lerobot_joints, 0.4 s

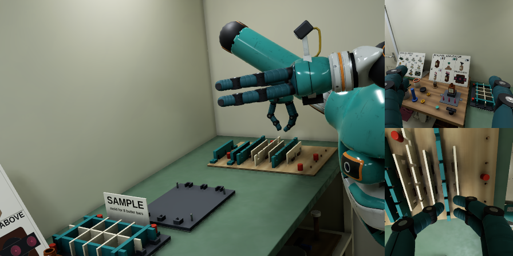R joints 150 71 87 112 63 65 -95, 19 -618 934, 0 1 -100, -60 80 1, 14, tips 0 -16 145, 12 15 146, -12 15 146. L joints 73 76 2 133 -119 63 -50, 512 169 1260, 86 -50 -7, -51 -86 -8, 126, tips 0 75 145, 12 -74 147, -12 -74 147. Torso joints 402. Base. Camera 789 851 1394, -27 -93 -25, -94 31 -11
{"right_j1.pos": 149.7, "right_j2.pos": 71.5, "right_j3.pos": 87.2, "right_j4.pos": 112.0, "right_j5.pos": 62.6, "right_j6.pos": 64.7, "right_j7.pos": -95.4, "right_grip.pos": 11, "right_thumb_x.pos": 0.0, "right_thumb_y.pos": -16.1, "right_thumb_z.pos": 145.4, "right_index_x.pos": 11.5, "right_index_y.pos": 14.7, "right_index_z.pos": 146.1, "right_middle_x.pos": -11.5, "right_middle_y.pos": 14.7, "right_middle_z.pos": 146.1, "left_j1.pos": 73.0, "left_j2.pos": 75.8, "left_j3.pos": 2.0, "left_j4.pos": 133.4, "left_j5.pos": -118.5, "left_j6.pos": 63.5, "left_j7.pos": -50.5, "left_grip.pos": 100, "left_thumb_x.pos": 0.0, "left_thumb_y.pos": 75.1, "left_thumb_z.pos": 145.4, "left_index_x.pos": 11.5, "left_index_y.pos": -74.1, "left_index_z.pos": 146.5, "left_middle_x.pos": -11.5, "left_middle_y.pos": -74.1, "left_middle_z.pos": 146.5, "t1.pos": 402.4, "forward.pos": 0.0, "left.pos": 0.0, "turn_left.pos": 0.0}

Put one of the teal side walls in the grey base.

{"right_j1.pos": 150.9, "right_j2.pos": 82.0, "right_j3.pos": 88.5, "right_j4.pos": 103.2, "right_j5.pos": 63.7, "right_j6.pos": 61.8, "right_j7.pos": -99.0, "right_grip.pos": 11, "right_thumb_x.pos": 0.0, "right_thumb_y.pos": -16.8, "right_thumb_z.pos": 145.2, "right_index_x.pos": 11.5, "right_index_y.pos": 15.0, "right_index_z.pos": 146.3, "right_middle_x.pos": -11.5, "right_middle_y.pos": 15.0, "right_middle_z.pos": 146.3, "left_j1.pos": 73.0, "left_j2.pos": 75.8, "left_j3.pos": 2.0, "left_j4.pos": 133.4, "left_j5.pos": -118.6, "left_j6.pos": 63.5, "left_j7.pos": -50.4, "left_grip.pos": 100, "left_thumb_x.pos": 0.0, "left_thumb_y.pos": 75.2, "left_thumb_z.pos": 145.4, "left_index_x.pos": 11.5, "left_index_y.pos": -74.1, "left_index_z.pos": 146.5, "left_middle_x.pos": -11.5, "left_middle_y.pos": -74.1, "left_middle_z.pos": 146.5, "t1.pos": 402.4, "forward.pos": 0.0, "left.pos": 0.0, "turn_left.pos": 0.0}
